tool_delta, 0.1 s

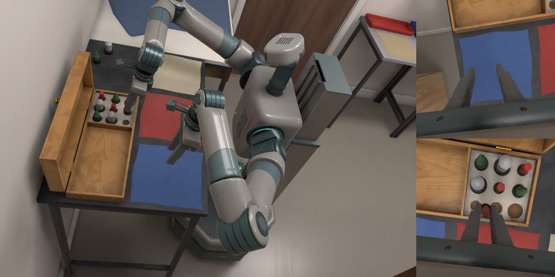R -85 964 899, -24 97 0, -2 0 100, 18. L 87 876 640, -24 97 -1, -2 0 100, 44. Base. Camera 1054, 18 76 63, 97 -23 0

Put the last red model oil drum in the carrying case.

R496479513501500500497 L500500500 B500500500
